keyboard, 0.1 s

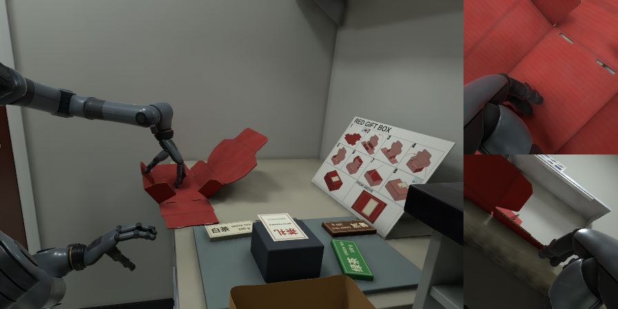R -225 484 713, 84 47 27, 45 -88 13, 96, tips 17 -13 122, 29 105 124, 6 107 125, -18 107 121. L -222 373 974, -43 90 -12, -89 -44 -14, 96, tips 16 10 122, 29 -104 124, 6 -100 124, -18 -104 121. Base. Camera 1275, 1 27 96, 100 -5 0

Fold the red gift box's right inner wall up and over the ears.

L> x1 middle 0 -2 -1 ring 0 0 -1
